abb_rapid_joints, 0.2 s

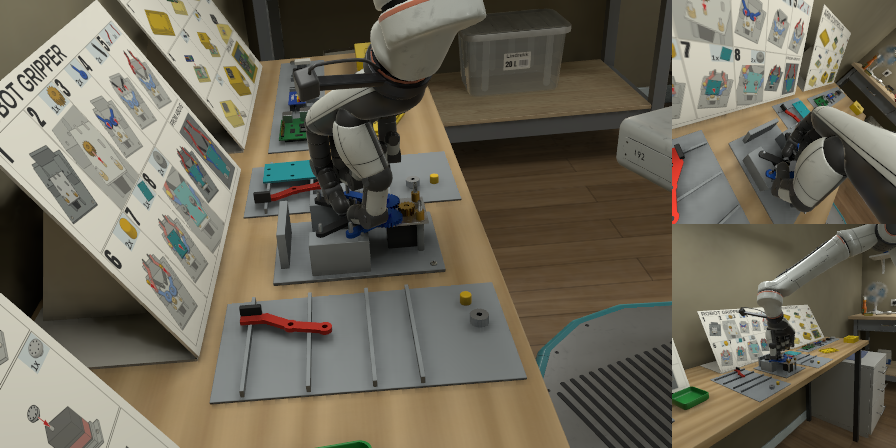R joints -14 30 91 -60 81 92, 667 22 848, 2 5 -100, 11 -99 -5, 3, tips 24 50 155, 25 84 157, 9 63 101, -14 58 89, -31 56 81. Torso joints 411. Camera 914 695 1255, -28 -82 -50, -93 36 -9
MoveAbsJ [-13.8,29.6,90.9,-60.1,80.5,91.8], vmax, fine, tool0;
g_MoveTo 2.7;
Set_thumb [23.9,49.5,154.6];
Set_index [25.2,84.0,157.1];
Set_middle [9.0,63.1,100.8];
Set_ring [-14.1,58.0,89.0];
Set_little [-30.6,55.8,80.6];
Set_torso [410.9];

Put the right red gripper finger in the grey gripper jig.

g_MoveTo 3.7;
Set_thumb [23.9,48.5,154.6];
Set_index [24.8,84.4,156.8];
Set_middle [8.3,63.6,103.2];
Set_ring [-14.1,58.0,91.9];
Set_little [-30.6,55.8,82.6];
